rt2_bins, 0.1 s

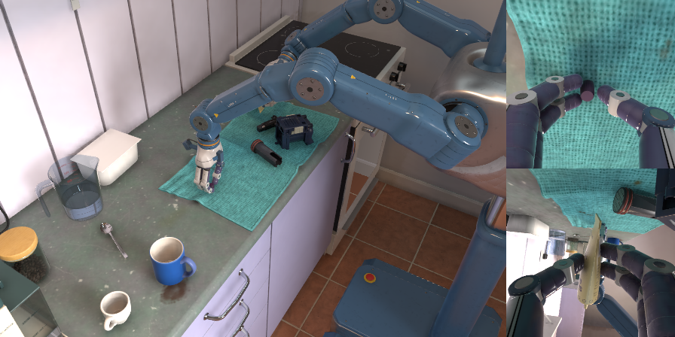R 672 50 1044, 8 88 -46, -99 1 -17, 12, tips 0 -14 144, 12 16 145, -12 15 145. L 651 356 929, 0 0 -100, 1 -100 0, 15, tips 0 16 144, 12 -16 146, -12 -17 146. Camera 36 1136 1835, 40 -65 -65, -85 -52 1

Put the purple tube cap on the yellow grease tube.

0 128 128 128 128 128 128 255 128 128 128 128 128 128 128 128 128 128 128 128 128 128 128 231 128 126 128 128 130 128 128 130 128
